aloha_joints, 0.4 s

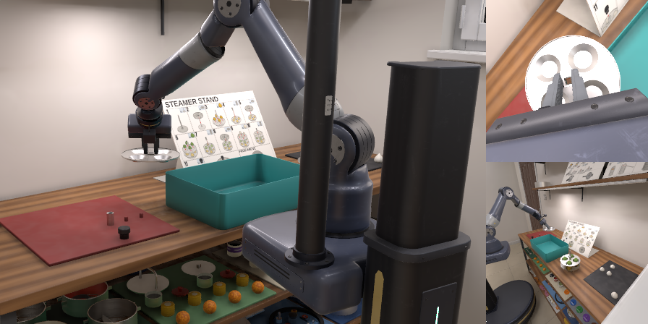R joints -29 47 77 -47 40 85, 633 195 169, 57 -23 -79, -39 -92 -1, 17. Torso joints 533. Base. Camera -816 731 543, 84 -48 -26, -49 -87 3
[-0.504, 0.821, 1.342, -0.825, 0.706, 1.478, 0.16, 0.533, 0.000, 0.000, 0.000]

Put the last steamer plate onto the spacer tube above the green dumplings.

[-0.355, 0.764, 1.377, -0.823, 0.787, 1.544, 0.00, 0.534, 0.000, 0.000, 0.000]
